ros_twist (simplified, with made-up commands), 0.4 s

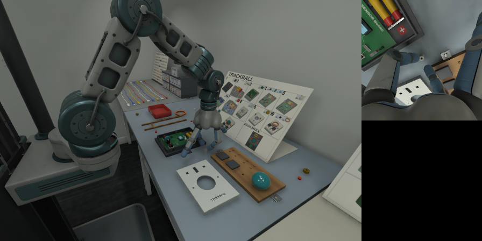R 506 -116 840, 0 0 -100, 27 -96 0, 21, tips 0 -20 157, 124 0 138, 0 20 157, -124 0 139. Base. Camera 185 -572 1224, 37 81 -45, 90 -43 -2

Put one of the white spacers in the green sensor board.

twist: {linear: {x: 0.001, y: 0.006, z: -0.022}, angular: {x: 0.00, y: 0.00, z: 0.00}}
gripper: {position: 0.025}
thumb: {thumb_x: 0.000, thumb_y: -0.007, thumb_z: 0.000}
index: {index_x: 0.000, index_y: 0.000, index_z: 0.000}
middle: {middle_x: 0.000, middle_y: 0.005, middle_z: 0.000}
ring: {ring_x: 0.000, ring_y: 0.000, ring_z: 0.000}
cmd_vel: {linear: {x: 0.000, y: 0.000}, angular: {z: 0.000}}
